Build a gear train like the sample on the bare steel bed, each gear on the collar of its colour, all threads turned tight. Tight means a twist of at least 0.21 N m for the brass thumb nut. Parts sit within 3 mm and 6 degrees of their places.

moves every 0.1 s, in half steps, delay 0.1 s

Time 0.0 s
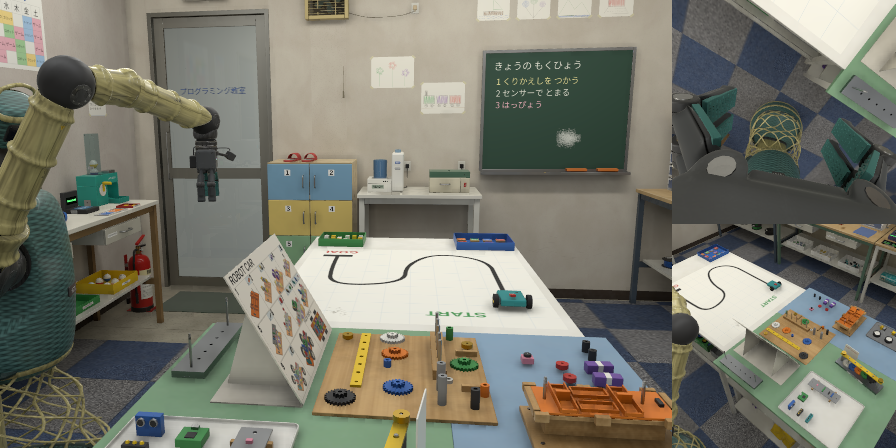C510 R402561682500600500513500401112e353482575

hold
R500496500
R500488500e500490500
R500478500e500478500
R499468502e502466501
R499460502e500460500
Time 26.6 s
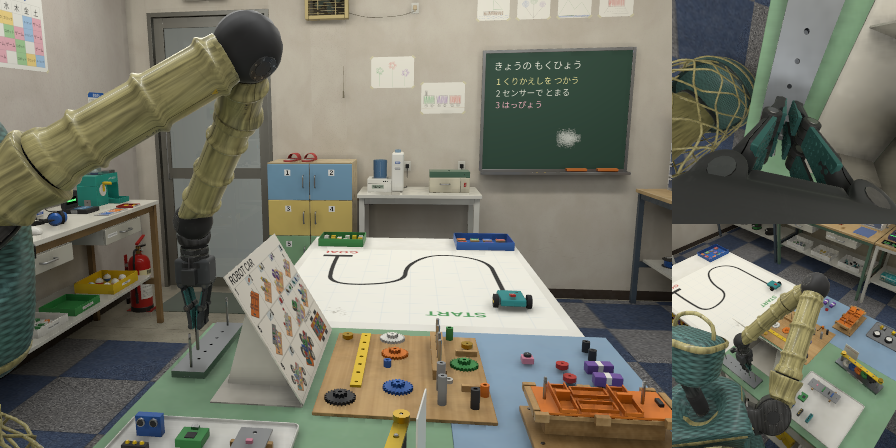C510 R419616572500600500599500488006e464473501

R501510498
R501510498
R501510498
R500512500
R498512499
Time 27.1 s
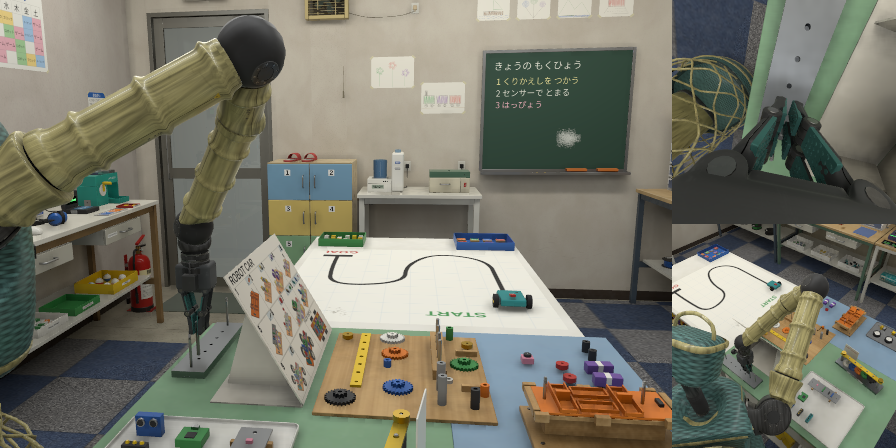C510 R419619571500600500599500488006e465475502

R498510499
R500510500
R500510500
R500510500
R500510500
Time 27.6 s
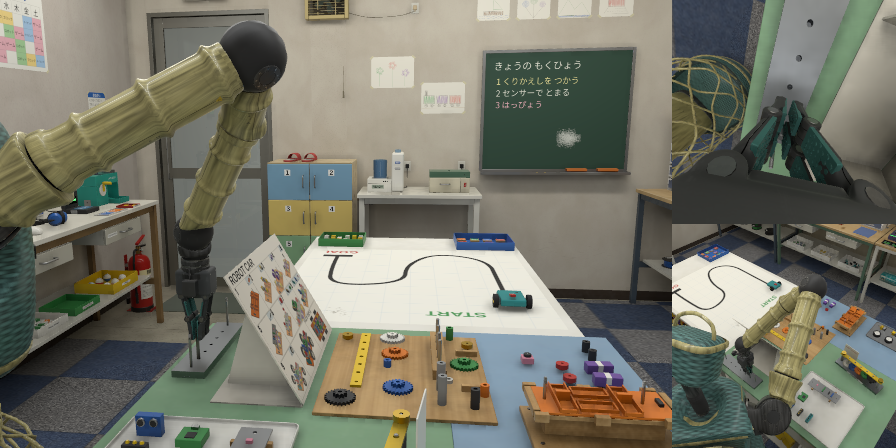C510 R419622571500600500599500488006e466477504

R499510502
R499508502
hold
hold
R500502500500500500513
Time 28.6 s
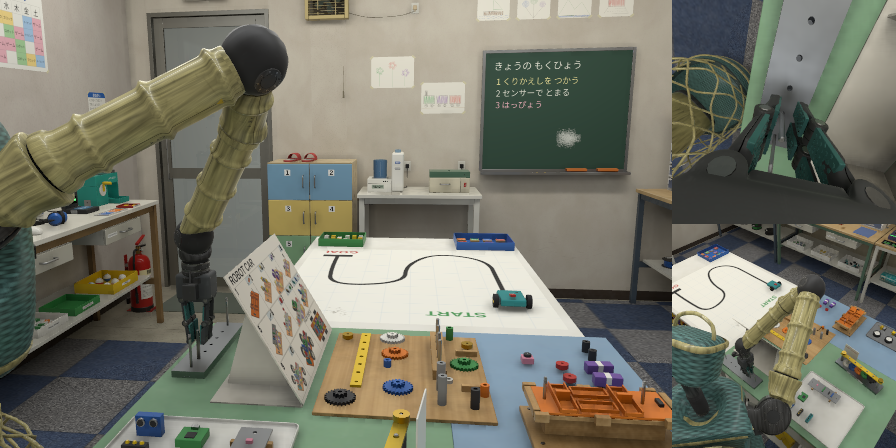C510 R419624571500600500599500488020e466478506

hold
R500470500e498486477
R500438500e491466456
R498406499e483450438
R497386501e477440427
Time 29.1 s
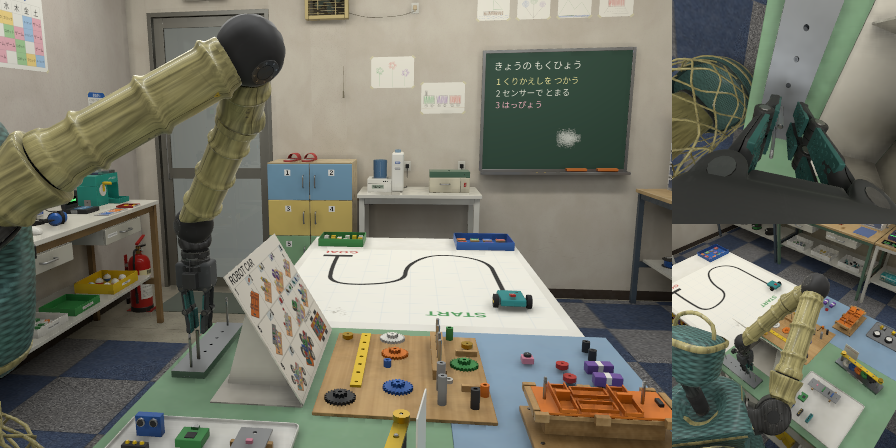C510 R419612571500600500599500488020e464471497

R499374502e472440419
R502372501e472448416
R508374503e475458419
R519380503e479468423
R543396507e487484429
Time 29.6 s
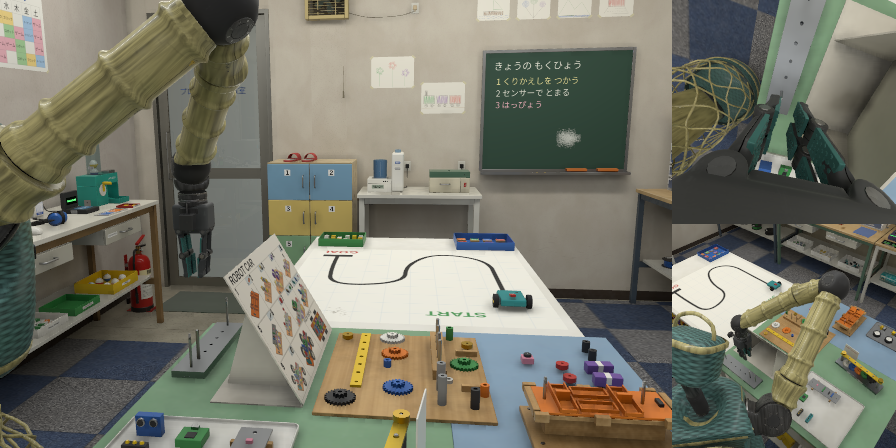C510 R420581571500600500599500488020e458460479

R568412509499500502504e496498437
R595432513e505512448
R613448515e511518462
R623468514e515524477
R627482515e518526488
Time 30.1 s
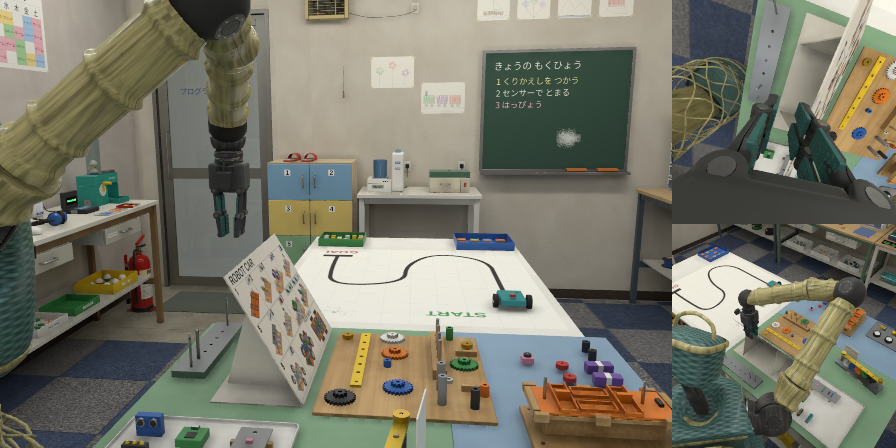C510 R443561574499600500599501488024e457460463

R631496515e520530499
R631506515e522532507
R630514514e523532515
R629518516e524532521
R629524516e524534525
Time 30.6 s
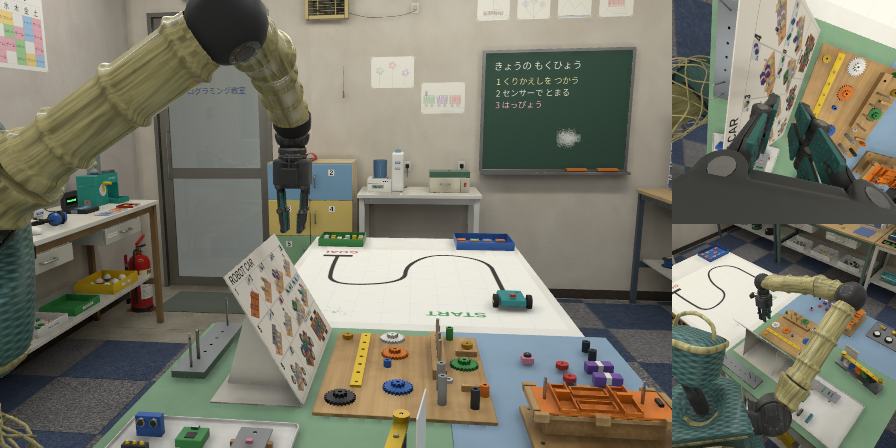C510 R481562578499600500599501488024e464471464

R627530515e525536531
R625536514e524538535
R624540515501502496500e524542543
R623546514e525546545
R623550514e524550550
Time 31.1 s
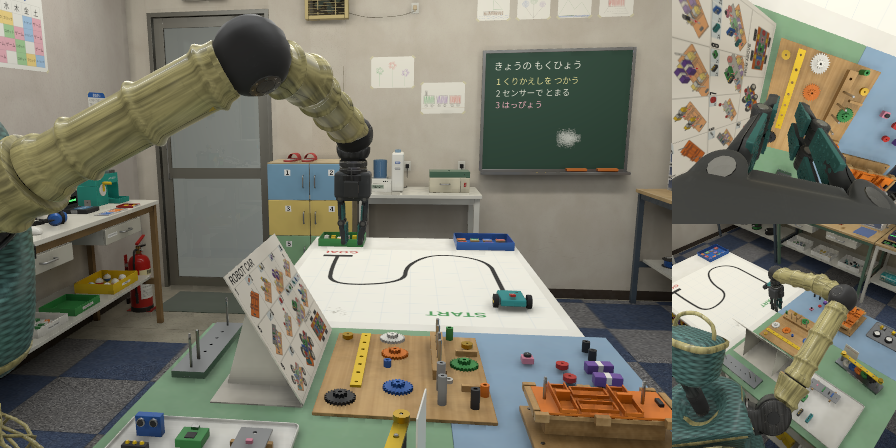C510 R515571582499600500599501488024e471482475

R621554513e525554557
R615560514e522560560
R611566514e521566562
R605572512e519570565
R592574510e517572562
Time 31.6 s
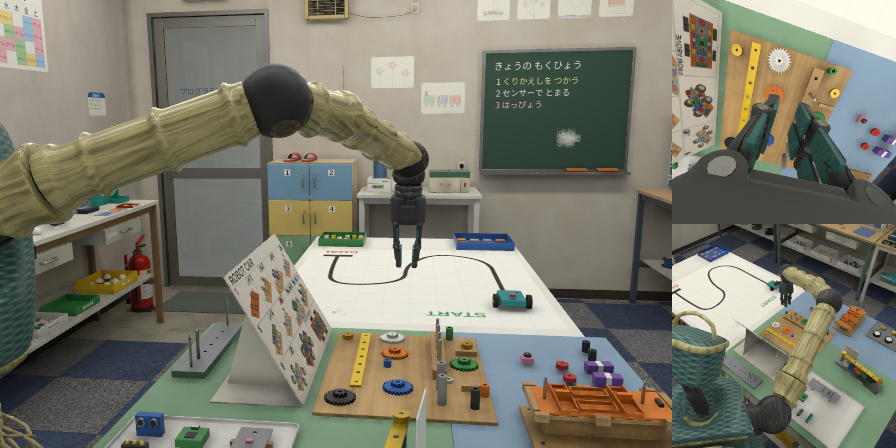C510 R546587585499600500599501487024e477499492

R575576509e513572557
R553576507e509564544
R533572505e505550532
R514562504e503538517
R503550502
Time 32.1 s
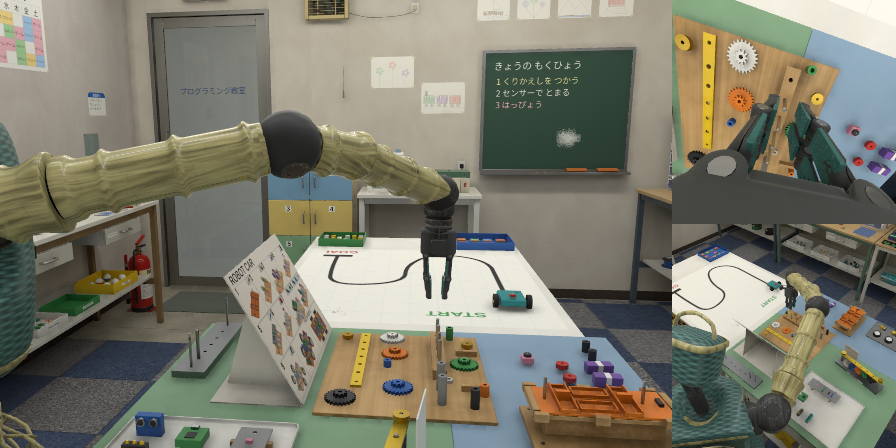C510 R559606587499600500599501487024e480515503

R497536501
R497522501
R499510502
hold
hold
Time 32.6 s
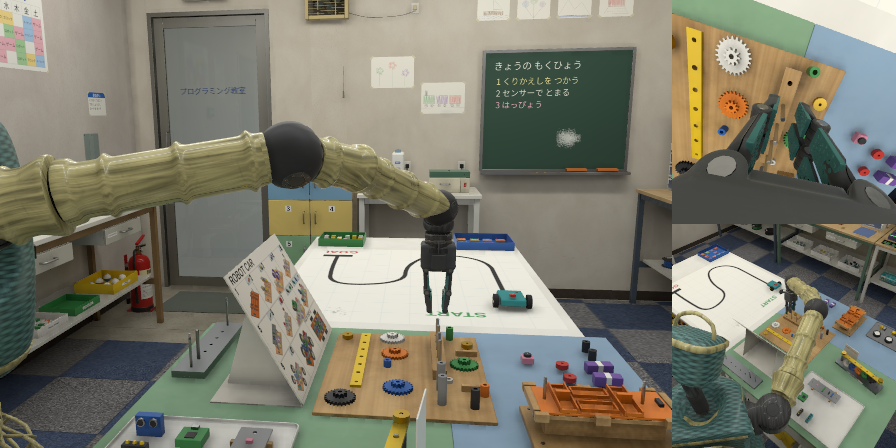C510 R559612587500600500599500487024e480518503

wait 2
R500514500
R500530500
R500536500
R500530500
R500524500
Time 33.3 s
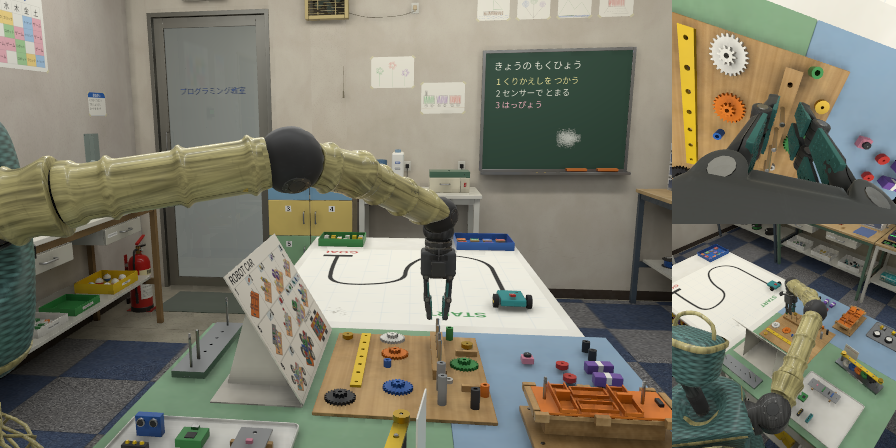C510 R559618587500600500599500487024e480521505

R498522499
R497520501
R499516502
hold
hold
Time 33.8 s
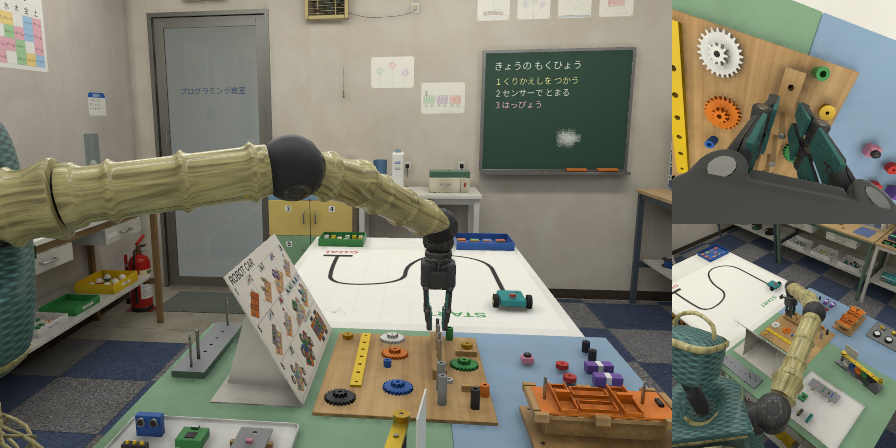C510 R559623587500600500599500487024e480524506

R497498501500500500476
hold
hold
hold
hold
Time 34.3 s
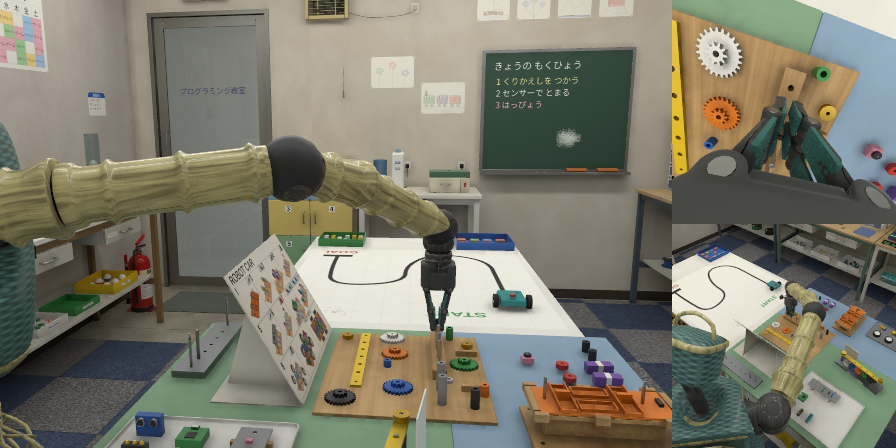C510 R559623587500600500599500487006e480524506

hold
R500474500
R497448501e500476486
R488422499
R475408498
R455398499
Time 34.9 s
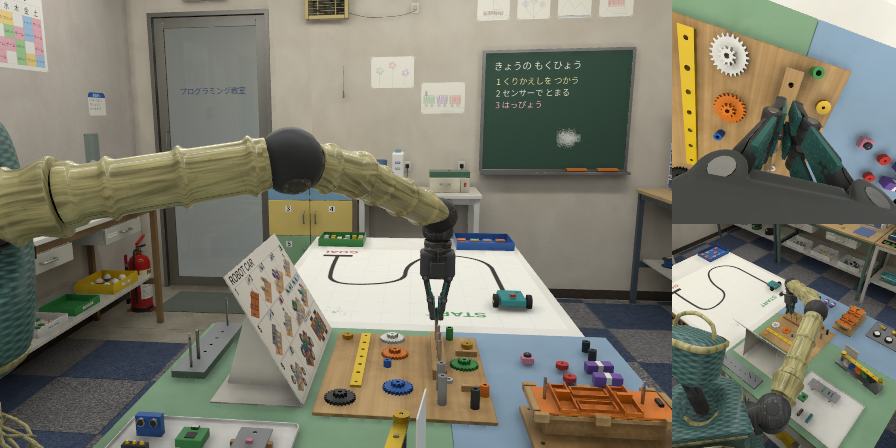C510 R557611586500600500599500487006e480514501

R435396500e490422450
R421396500
R415400498
R408408497
R405412499e479436452
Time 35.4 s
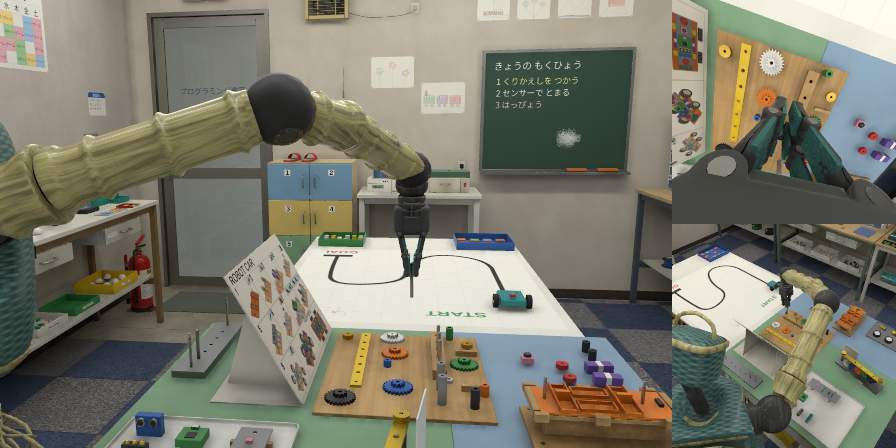C510 R539584586501600500599499487006e475492487

R400414499
R398418497
R395424500
R390428499e473448465
R389432498e474454466
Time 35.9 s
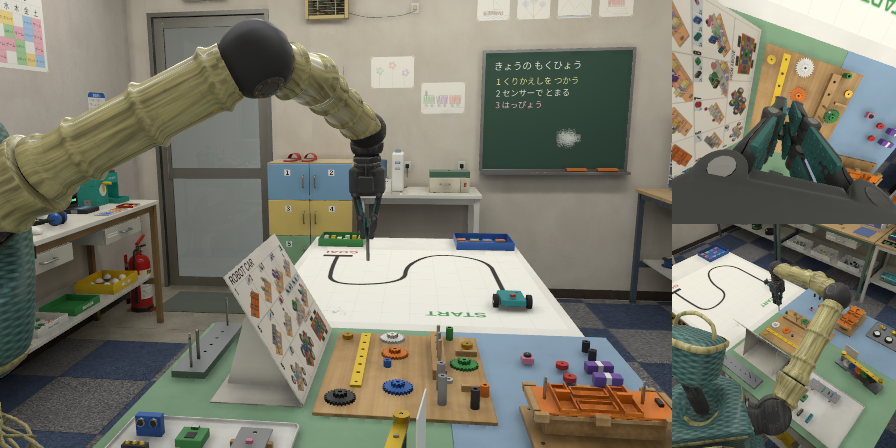C510 R511563586501600500599499487006e468475475

R389436498e472456470
R386442499e471456476
R380448500e471458478
R376454499e472458484
R374464498e472460488
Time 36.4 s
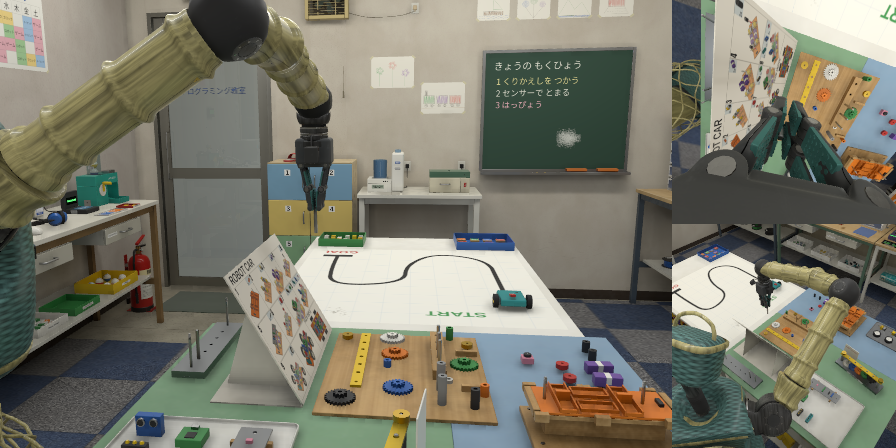C510 R481547585501600500599499487006e460463468

R374476498e473464494
R371490499e474468499
R373510500501498503500e477472509
R376530499e482476519
R386554499e490484529
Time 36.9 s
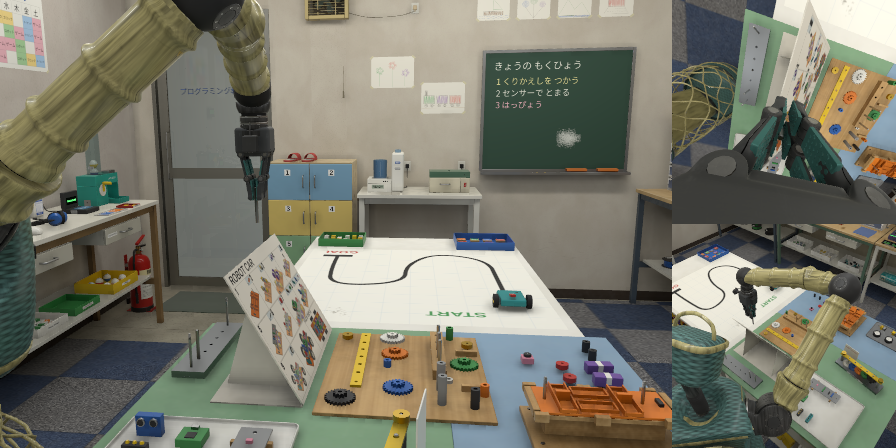C510 R450544584501600500599499488006e454456468

R400576499e497494541
R419598499e505504551
R436610498e510512562
R455614499e513520564
R469612499e515526565
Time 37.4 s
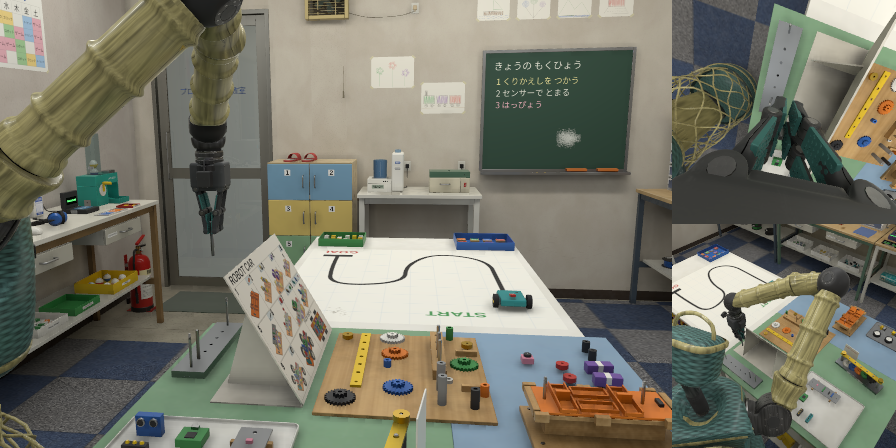C510 R424569584501600500599499488006e454455484

R479606498e517530562
R486598500e515530560
R491590499500500500500e515530558
R496582499e513532552
R498574499
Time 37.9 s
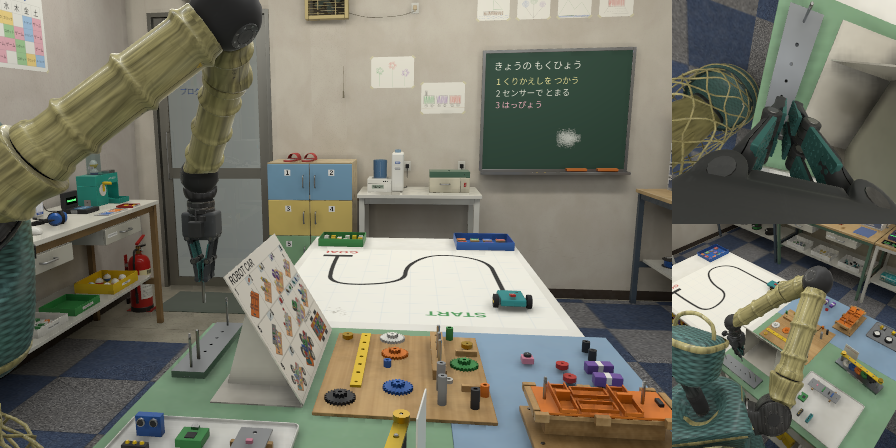C510 R421593584500600500599500488006e457461497

R500566500
R500554500
R500546500e508524527
R498538499
R498530499
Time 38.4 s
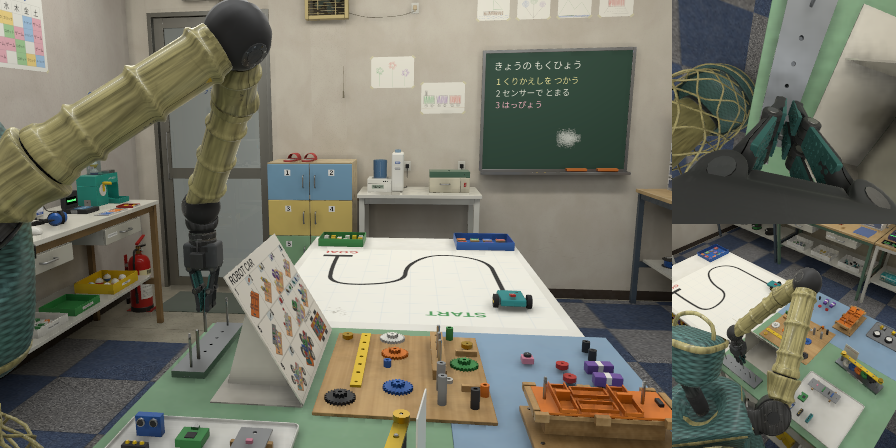C510 R421612584500600500599500488006e460469509

R498522499
R500514500
R500506500
R499502502
hold
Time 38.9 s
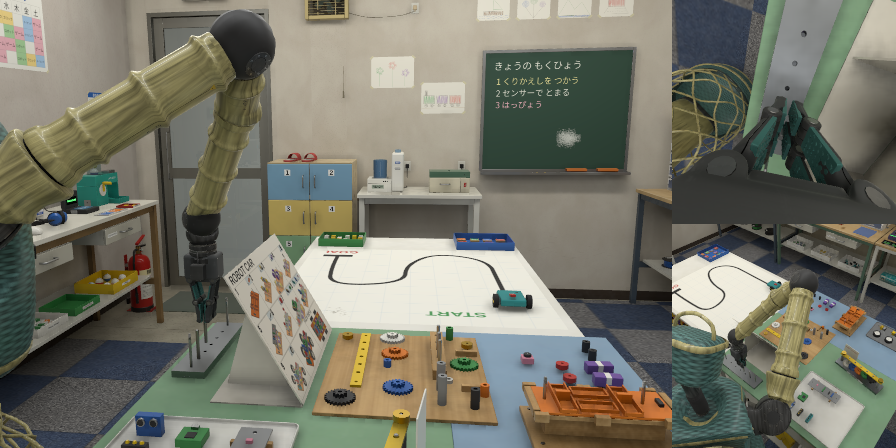C510 R421616583500600500599500488006e460471511

hold
hold
hold
R499504497
R498508496
R498510496
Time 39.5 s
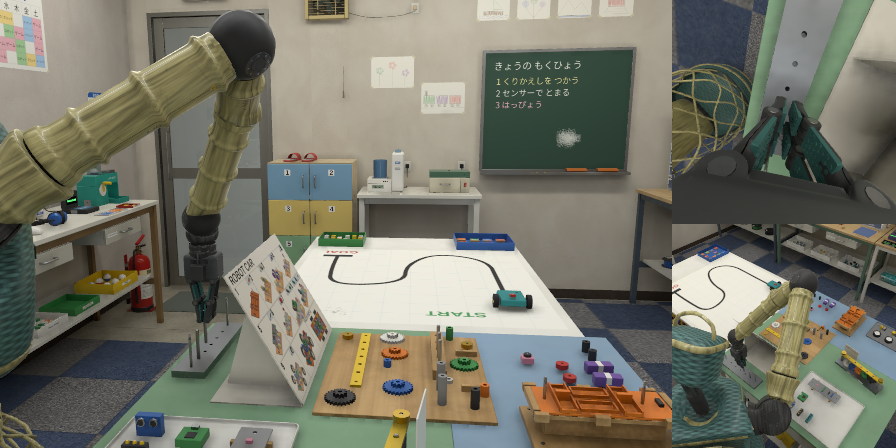C510 R421617583500600500599500488006e460471512

R499510494
R499510494
R499510494e507510500
R499510494
R499510497
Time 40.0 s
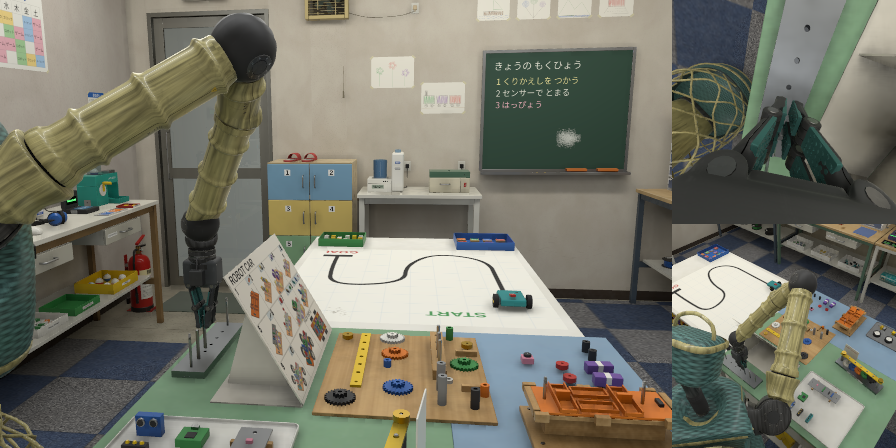C510 R420619582500600500599500488006e461472513

R498510499
R499510502
R500512500
R500512500
R500510500
